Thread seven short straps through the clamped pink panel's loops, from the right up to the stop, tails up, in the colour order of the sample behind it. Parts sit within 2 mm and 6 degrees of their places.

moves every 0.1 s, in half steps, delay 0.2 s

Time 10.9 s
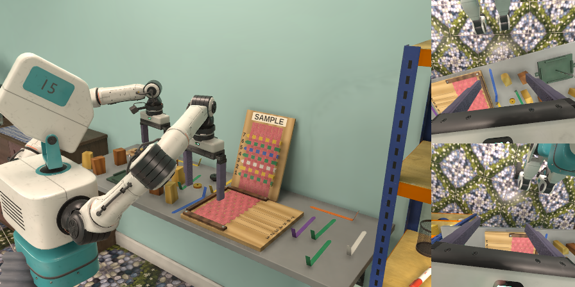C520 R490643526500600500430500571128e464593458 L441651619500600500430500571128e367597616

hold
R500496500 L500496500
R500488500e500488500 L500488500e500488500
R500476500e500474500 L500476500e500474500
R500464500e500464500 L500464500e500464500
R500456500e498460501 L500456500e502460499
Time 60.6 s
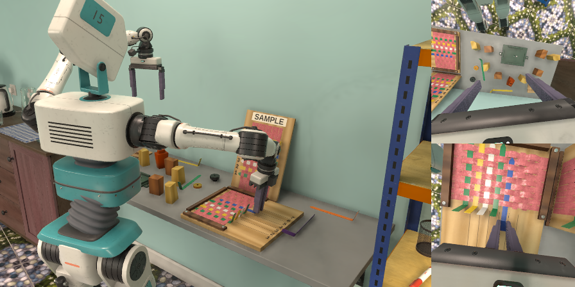C520 R537697597488599510563500577015e525603523 L425607684500600500408500538128e358553654

R483500514
R491500508
hold
hold
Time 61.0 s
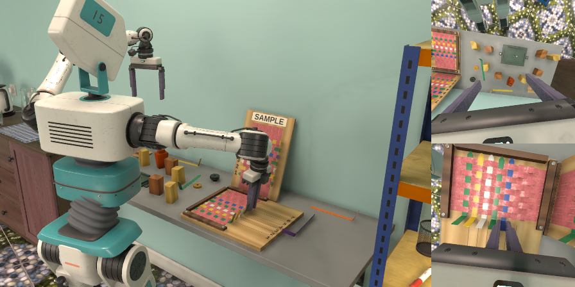C520 R533697600488599510563500577015e526604524 L425607684500600500408500538128e358553654

hold
R497500503500500500510
R497500503500500500506
R497500503501500502500
hold
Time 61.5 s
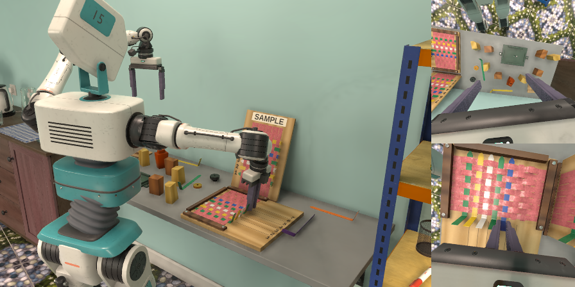C520 R533697600489599509564500577015e526604525 L425607684500600500408500538128e358553654

R500498500
R502482499
R498462501500504500500
R474450519497516500500
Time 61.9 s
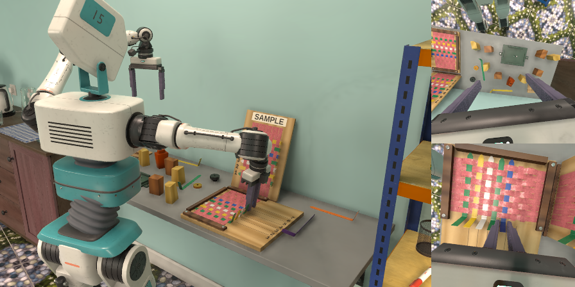C520 R533696600488599510563500577021e526604524 L425607684500600500408500538128e358553654

R447448539494528499500
R427466555493538501500
R419488562493544501513
R414500566492546499500e517530577
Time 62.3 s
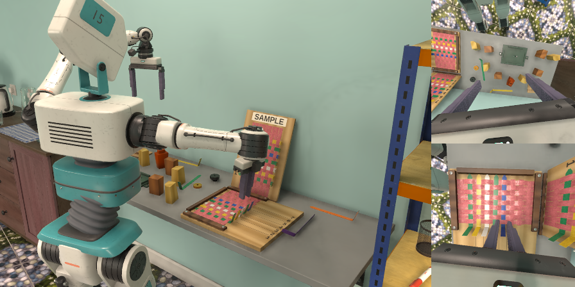C520 R523686607490599509577502564021e527605528 L425607684500600500408500538128e358553654

R411502565492546499500e513530588
R411502565493548501500e506530596
R411504565494548499500e501530598
R414504566496546498500e492530603
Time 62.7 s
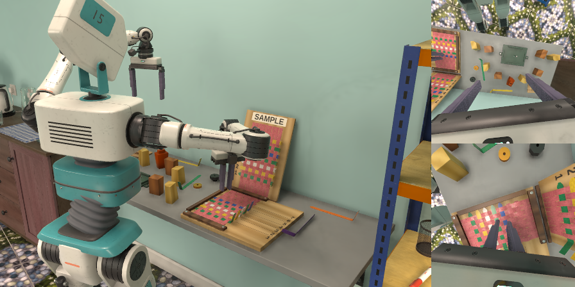C520 R503686622493600505594505533034e530612546 L425607684500600500408500538128e358553654

R413504564494546499500e483528608
R411502565494548499500e474524610
R413502567495548497500
R411504565496546495500
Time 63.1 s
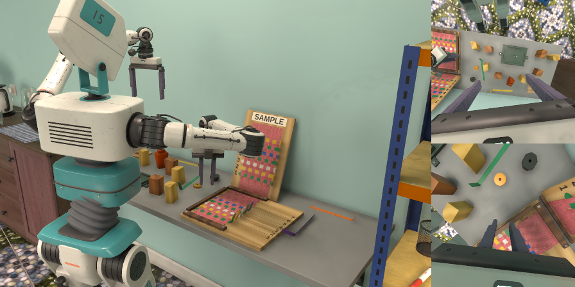C520 R484687636496600503600504499034e526618570 L425607684500600500408500538128e358553654

R413504564497546497500
R419504559499544498500
R430506553499538498500
R454514535499524498500
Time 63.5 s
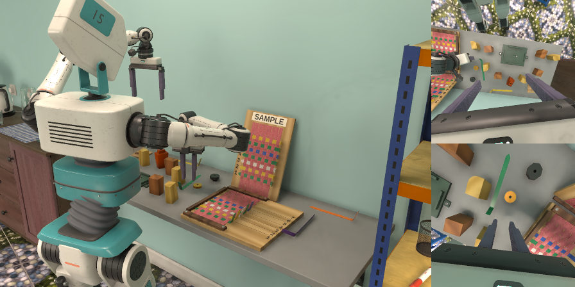C520 R466688650499600501594501465034e515623592 L425607685500600500408500538128e358553654

R478518518502512499500
R494514505
hold
R500500500500500500500
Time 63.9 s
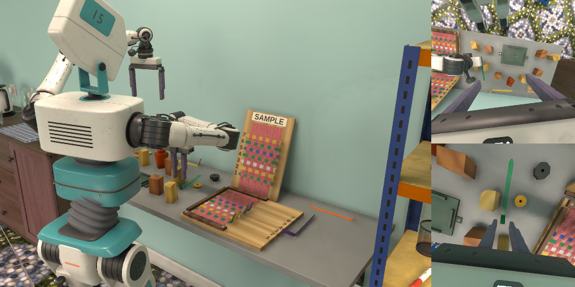C520 R459691655500600500589500454034e509625599 L425607684500600500408500538128e358553654

hold
R500502500
R500512500
R500526500
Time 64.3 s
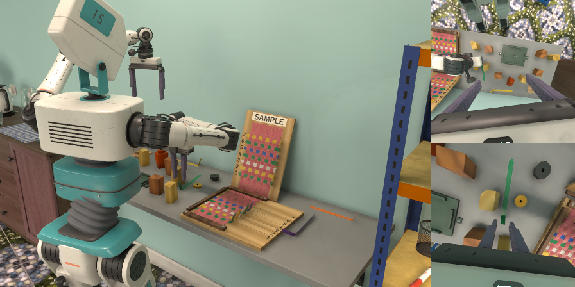C520 R459691655500600500589500454034e509625599 L425607684500600500408500538128e358553654

R500540500
R498548501
R498538501
R500526500500500500476
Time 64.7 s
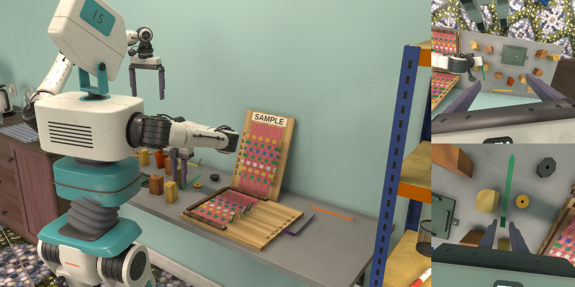C520 R459699655500600500589500454034e508628599 L425607684500600500408500538128e358553654

R500514500
R500508500
hold
hold
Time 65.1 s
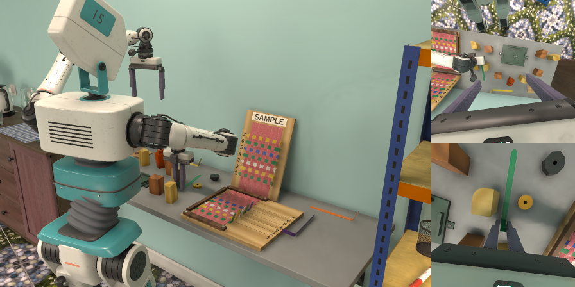C520 R459702655500600500589500454015e507630598 L425607684500600500408500538128e358553654

hold
R500502500500500500495
R500502500500500500504
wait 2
R500486500
R502464499
R509432495500498500500
R518412488500494500500
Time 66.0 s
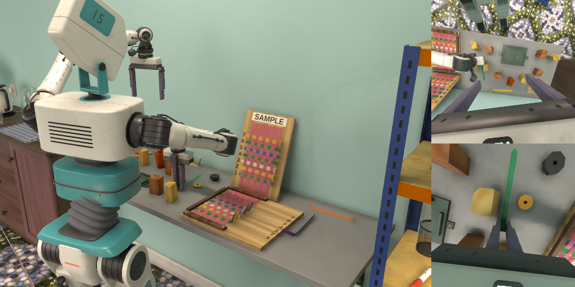C520 R459700655500600500589500454015e508629598 L425607685500600500408500538128e358553654

R541418471498486501500
R562436456497480500500
R578458446497474500500
R585476440497472500500
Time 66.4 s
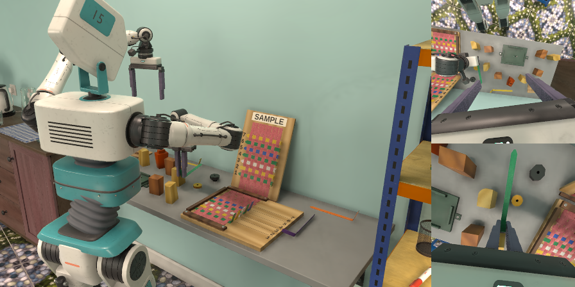C520 R466684651500600500592500461015e516620592 L425607685500600500408500538128e358553654

R588490437499472498500
R590498439499472498500
R588500440497472500500
R588500440498470501500
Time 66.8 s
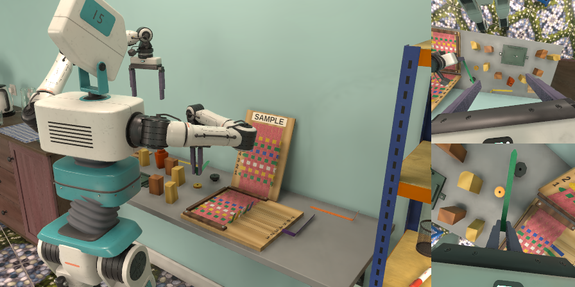C520 R484679638501600500598499481015e526616573 L425607684500600500408500538128e358553654

R587500439500470500500
R588502437499472498500
R590502439499472498500
R590500439499470498500
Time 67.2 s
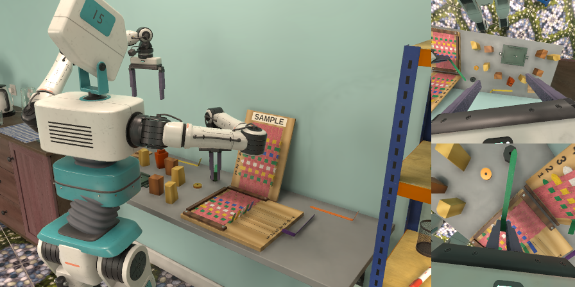C520 R503679624500600500600500503015e530612552 L425607684500600500408500538128e358553654

R590500439499470498500
R590500439499470498500
R587500439497470500500
R587500439497472500500
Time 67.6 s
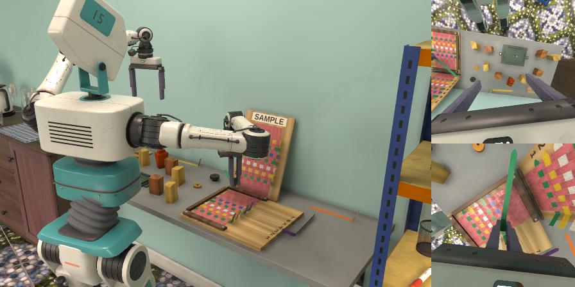C520 R523679611501600499597499525015e529607535 L425607684500600500408500538128e358553654

R590500439499472498500
R590500439499470498500
R590500439500470500500
R588500440500470500500
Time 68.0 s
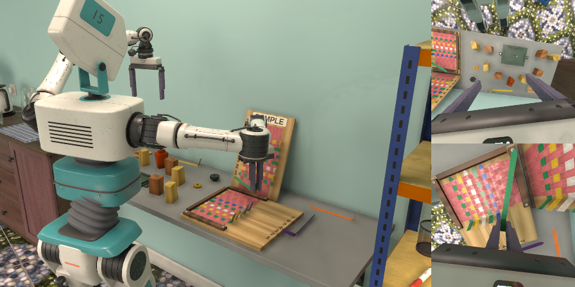C520 R542679597501600499589500545015e526603524 L425607684500600500408500538128e358553654

R588502440499470498500
R587506439499470498500
R587516439499470498500
R582528443499472498500
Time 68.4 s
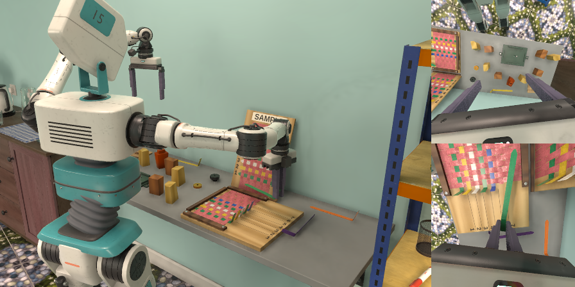C520 R562679584501600499577500564015e524601520 L425607684500600500408500538128e358553654

R562548459499478498500
R538562477499486498500
R515556490499492498500
R503536497
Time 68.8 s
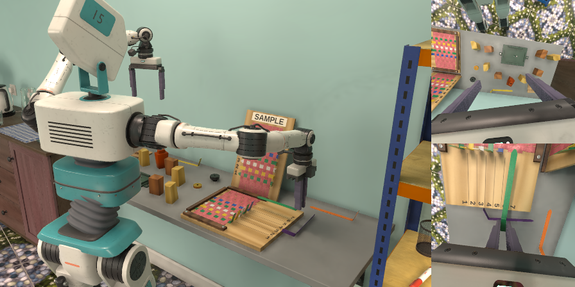C520 R577687573501600498565500576015e525603523 L425607684500600500408500538128e358553654

R498516501
hold
hold
R489506509
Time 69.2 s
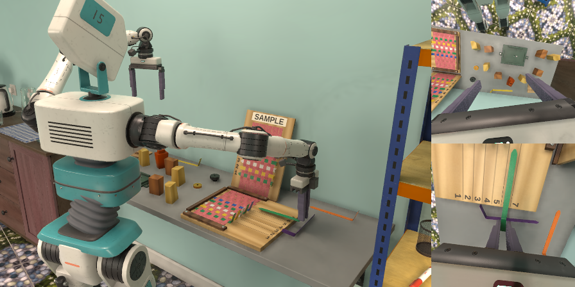C520 R578694572502600498563500578015e526604524 L425607684500600500408500538128e358553654

R480510517499500498500
R472512523
R468510527500500497500
R465506529
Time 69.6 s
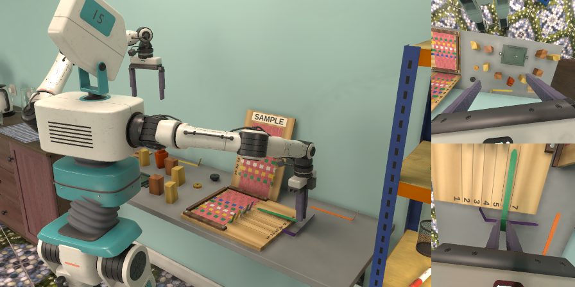C520 R575695575503600497563500578015e526604524 L425607684500600500408500538128e358553654

R465502529
R465500529
R462500529
R452502537501498502500
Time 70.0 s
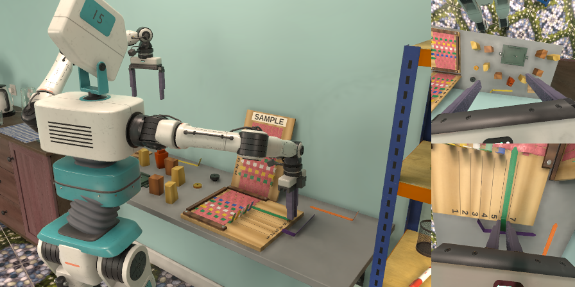C520 R568697581504600498563499578015e526604524 L425607684500600500408500538128e358553654

R444502546503500503500
R438504551501500504500
R434504552501500504500
R435502551
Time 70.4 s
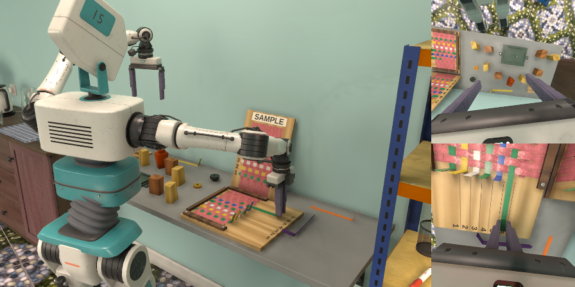C520 R557697590503600498563499578015e527605527 L425607684500600500408500538128e358553654

R437500549
R449500542
R463500531
R474500522
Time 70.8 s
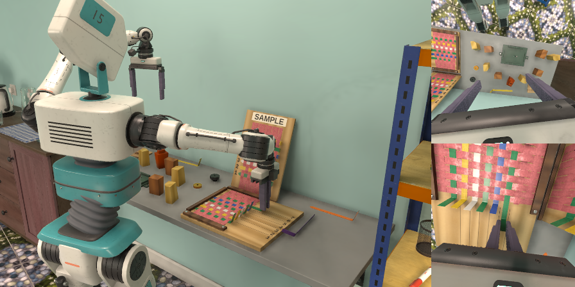C520 R543697601502600499563500578015e528609532 L425607684500600500408500538128e358553654

R483500514
R491500508
hold
hold
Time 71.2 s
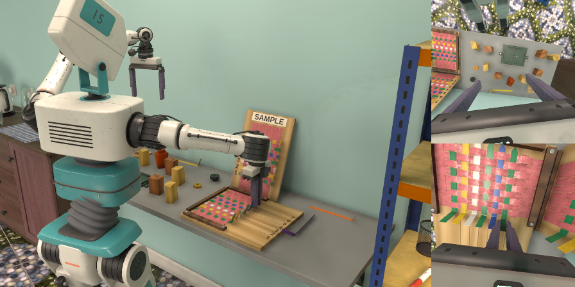C520 R538697605502600499563500578015e528610534 L425607684500600500408500538128e358553654

R497500503503500500510
R497500503503500500506
hold
hold
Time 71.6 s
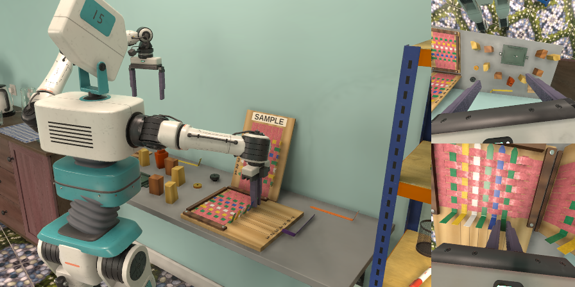C520 R538697605502600499563499578015e528610533 L425607684500600500408500538128e358553654

hold
hold
R502492499
R502472499
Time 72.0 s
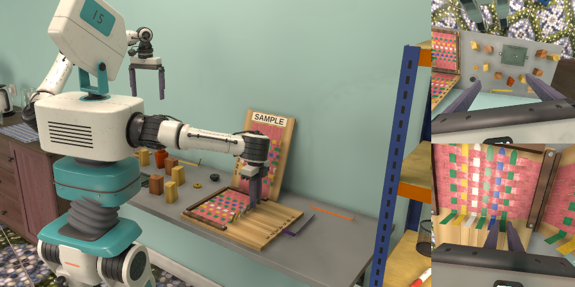C520 R538697605502600500563499578021e528610533 L425607685500600500408500538128e358553654

R495448512500504500500
R486428533504512499500
R472430560508522501500
R459450583513532503500
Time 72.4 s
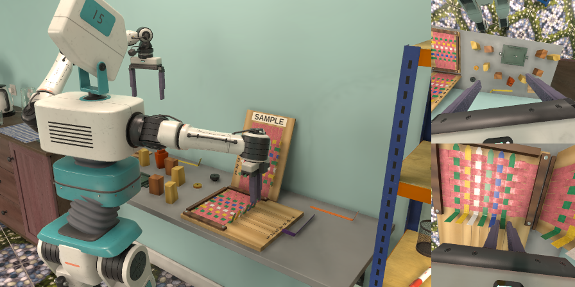C520 R537689607502600500565499576021e528608534 L425607684500600500408500538128e358553654

R452474599515538503509e507516559
R450488603517540502500e505516566
R449496604517542504500e502518568
R449498604518542506500e498520569
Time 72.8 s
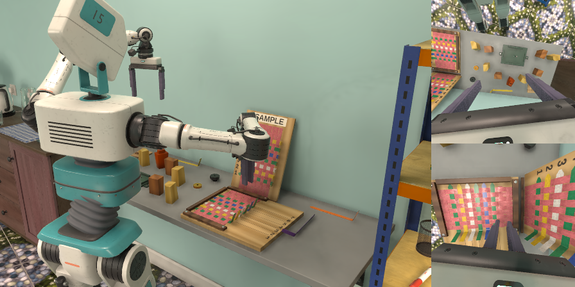C520 R528679626502599510581493558021e530612546 L425607684500600500408500538128e358553654

R450498606519540508500e492526572
R449500604519540508500e487526573
R449500604519540510500
R450498606519540510500
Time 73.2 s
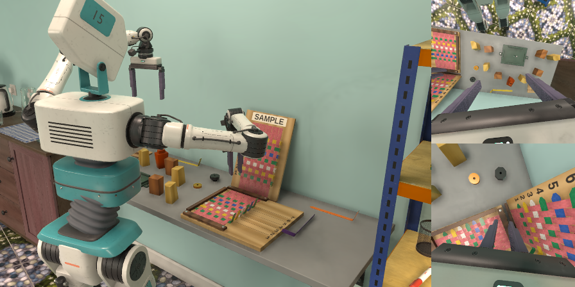C520 R517679649502598522595491529030e528617562 L425607684500600500408500538128e358553654

R450498606519540513500
R449498604519538513500
R449498604519538513500
R449498604520538515500
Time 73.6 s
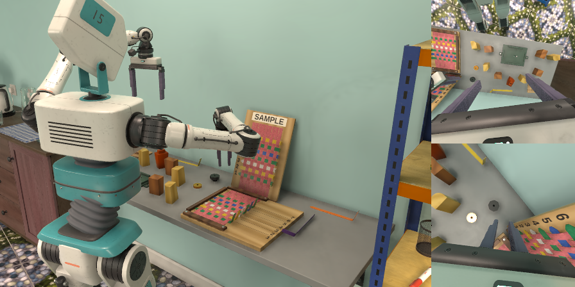C520 R506679672502594534600498498030e522622579 L425607684500600500408500538128e358553654

R450498606520538518500
R452498605520538518500
R450498603520536518500
R450502603518536519500
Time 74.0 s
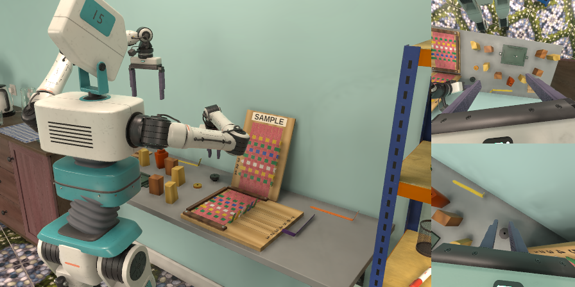C520 R495679695502589545595512471030e512626594 L425607684500600500408500538128e358553654

R454516595518532519500
R464536579516526516500
R478546552510518510500
R491540523507508505500
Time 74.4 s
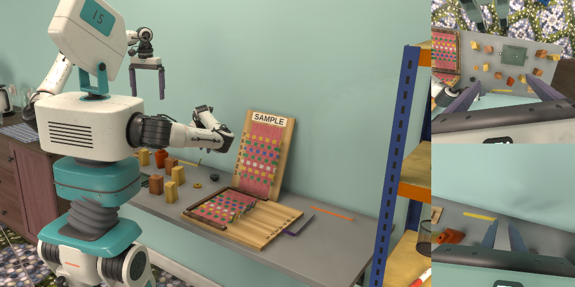C520 R484681716503583555582530451030e499630607 L425607685500600500408500538128e358553654

R499528506
hold
R502502499
hold
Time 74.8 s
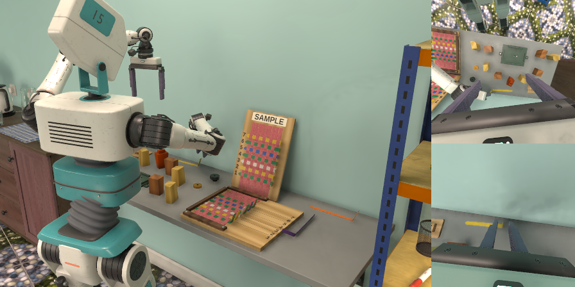C520 R482688721503581558578535447030e495632608 L425607684500600500408500538128e358553654

hold
hold
R498512504
R495524509
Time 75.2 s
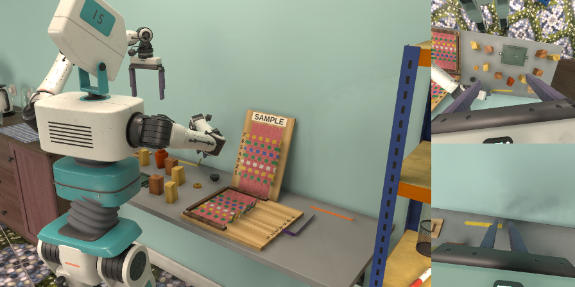C520 R482688721503581558578535448030e496632608 L425607684500600500408500538128e358553654

R493536516
R492540519
R493534516
R495522509500500500470
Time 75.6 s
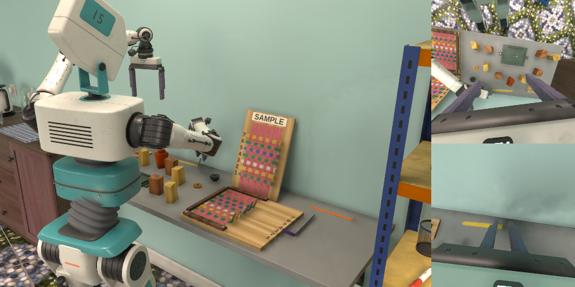C520 R481695724503581558578534448030e490634611 L425607684500600500408500538128e358553654

R498512504
R500506503
R500502503
hold
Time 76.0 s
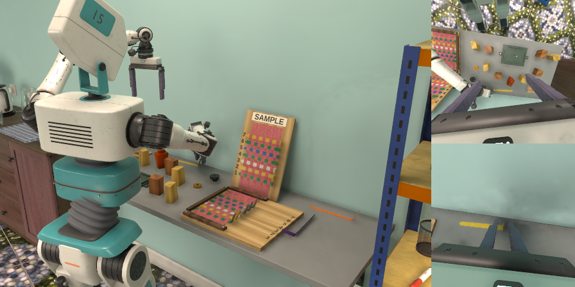C520 R480699725503581558578535448022e487634612 L425607684500600500408500538128e358553654

hold
hold
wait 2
R500482500
R502458499
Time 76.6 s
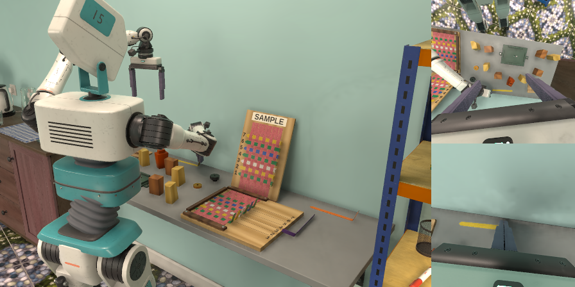C520 R480699726503581558578534448000e487634612 L425607684500600500408500538128e358553654

R508428491
R514412476
R527418451500502500500
R540438426
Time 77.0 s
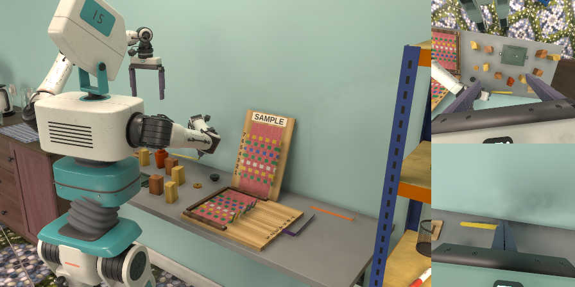C520 R482685723503581558578534448000e494630610 L425607685500600500408500538128e358553654

R550462410
R553482404497500500500
R553496401497502500500
R555500400
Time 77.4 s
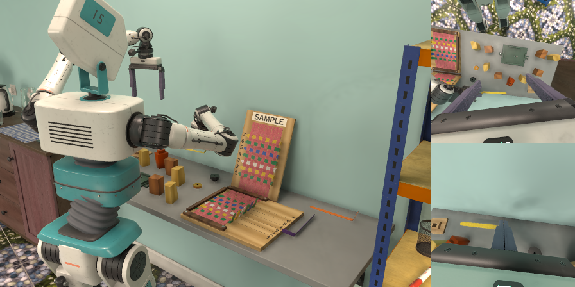C520 R492675705505581558578534447000e511630595 L425607684500600500408500538128e358553654

R557502399
R555502400e548482401
R555504400498502501500e541474399
R555504400
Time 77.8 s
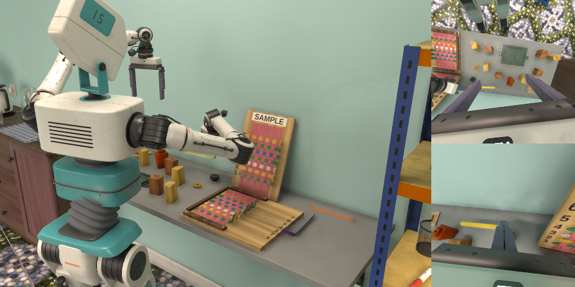C520 R504674684505581558577534446000e523628573 L425607684500600500408500538128e358553654

R555502400
R555502400497502500500
R553502401
R555500403
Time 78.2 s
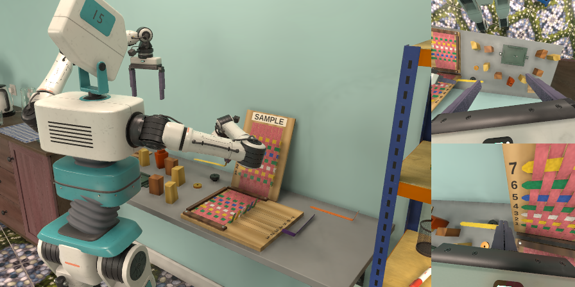C520 R516675662506581558576533445000e528621550 L425607684500600500408500538128e358553654

R555500403
R553500401
R553502401498502501500
R556502402
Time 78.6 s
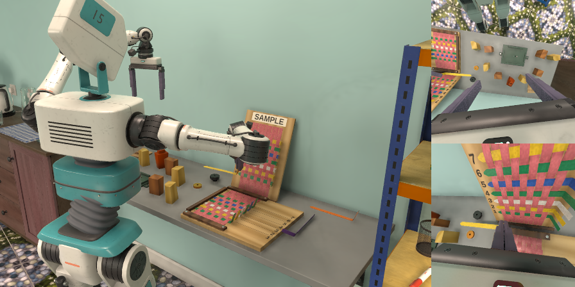C520 R527675640507582557576533444000e527606528 L425607684500600500408500538128e358553654

R553500401499502498500
R555500400e460438439
R555500403
R555500403500502500500
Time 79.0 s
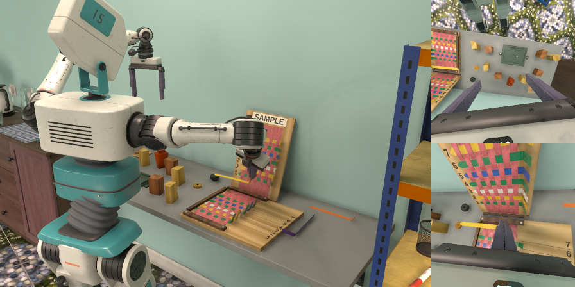C520 R539675618508582557575532443000e519590512 L425607684500600500408500538128e358553654

R553502401
R553502401
R555500403497500500500
R555500403
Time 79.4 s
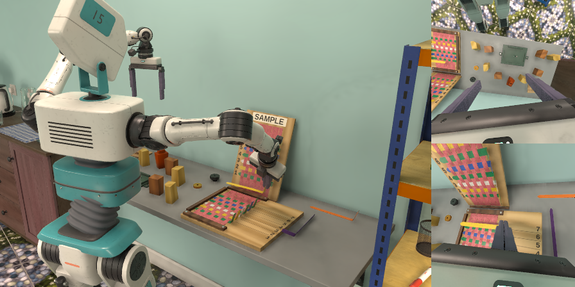C520 R551675597509582557575532442000e510584502 L425607684500600500408500538128e358553654

R555500403500502500500e474524465
R560500406500502500500
R573502422
R583504450
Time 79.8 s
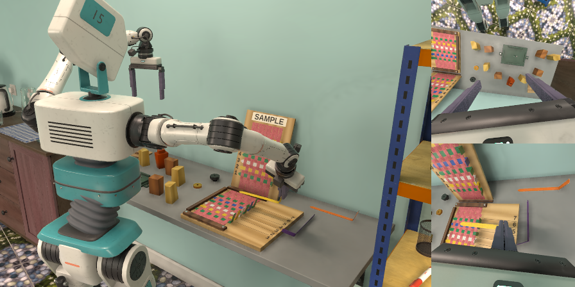C520 R564674575510582557574533441000e504588494 L425607684500600500408500538128e358553654

R582512505
R572524550
R548548559
R523568541
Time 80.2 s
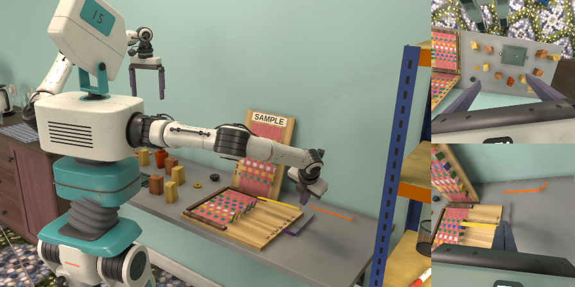C520 R581677574509582557574533441000e513595502 L425607684500600500408500538128e358553654

R507560521
R501540507499502498500
R500520503
hold
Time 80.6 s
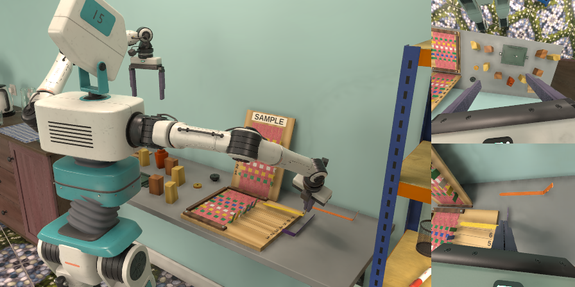C520 R584689580509582556574532441000e519599510 L425607684500600500408500538128e358553654

hold
hold
R489506506
R479510515
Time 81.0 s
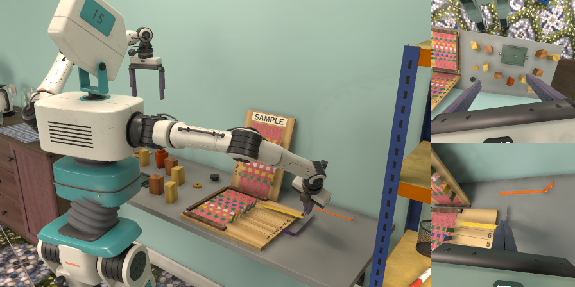C520 R584690580510582556574532440000e519599510 L425607684500600500408500538128e358553654

R472512523
R469512525
R465508526498500501500
R463502528
